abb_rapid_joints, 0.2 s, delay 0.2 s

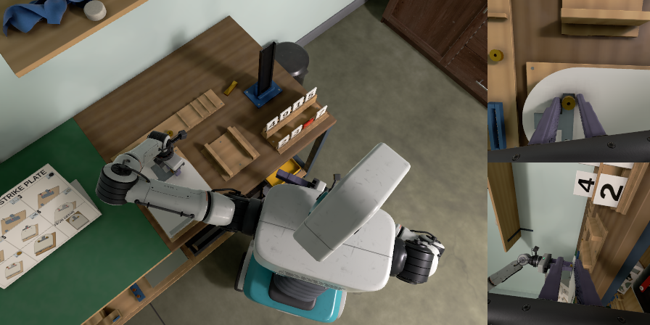R joints 21 32 -77 106 -7 11 -56, 301 144 102, 19 98 1, 1 1 -100, 22. L joints 20 119 -64 116 -77 44 -25, 220 544 72, -1 0 -100, -41 -91 0, 34. Torso joints 332. Base. Camera -155 145 1388, 34 10 -94, 27 -96 -1
T_ROB_R: MoveAbsJ [21.2,31.6,-76.5,106.5,-7.1,11.0,-55.9], vmax, fine, tool0;
T_ROB_R: g_MoveTo 22.2;
T_ROB_L: MoveAbsJ [20.1,118.9,-63.8,115.8,-77.2,43.9,-25.1], vmax, fine, tool0;
T_ROB_L: g_MoveTo 33.5;
Set_torso [332.0];
Set_base [0.0,0.0,0.0];

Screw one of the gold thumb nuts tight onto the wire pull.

T_ROB_L: MoveAbsJ [14.5,120.6,-61.2,116.1,-74.6,40.1,21.9], vmax, fine, tool0;
Set_base [-0.2,0.0,0.0];
